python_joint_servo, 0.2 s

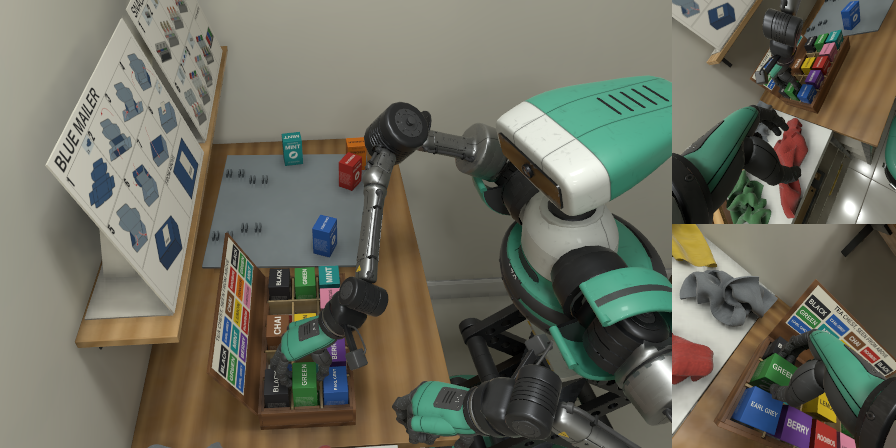R joints 127 1 -116 87 79 -66 95, 552 97 117, 0 1 -100, 100 -9 0, 40, tips 15 19 124, 24 74 125, 6 74 125, -10 43 56, -22 42 51. L joints 113 101 -74 130 111 -76 -7, 376 297 243, 0 0 -100, -77 64 0, 60, tips 15 -9 125, 24 -84 126, 6 -84 125, -10 -40 66, -21 -39 59. Torso joints 191. Base. Camera 571 683 1026, -10 -73 -68, -99 14 -1
right.servo_j([2.212, 0.020, -2.032, 1.513, 1.378, -1.152, 1.660])
right.gripper.move(0.040)
right.move_thumb(0.015, 0.019, 0.124)
right.move_index(0.024, 0.074, 0.125)
right.move_middle(0.006, 0.074, 0.125)
right.move_ring(-0.010, 0.043, 0.056)
right.move_little(-0.022, 0.042, 0.051)
left.servo_j([1.973, 1.756, -1.294, 2.273, 1.945, -1.319, -0.122])
left.gripper.move(0.060)
left.move_thumb(0.015, -0.009, 0.125)
left.move_index(0.024, -0.084, 0.126)
left.move_middle(0.006, -0.084, 0.125)
left.move_ring(-0.010, -0.040, 0.066)
left.move_little(-0.021, -0.039, 0.059)
torso.move(0.191)
base.move(0.000, 0.000, 0.000)

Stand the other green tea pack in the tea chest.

right.servo_j([2.212, 0.020, -2.032, 1.513, 1.378, -1.152, 1.661])
right.gripper.move(0.041)
right.move_thumb(0.015, 0.018, 0.124)
right.move_index(0.024, 0.075, 0.125)
right.move_middle(0.006, 0.075, 0.125)
right.move_ring(-0.011, 0.042, 0.056)
right.move_little(-0.021, 0.041, 0.052)
left.servo_j([1.972, 1.757, -1.295, 2.273, 1.945, -1.319, -0.123])
left.move_middle(0.006, -0.083, 0.125)
left.move_ring(-0.010, -0.040, 0.065)
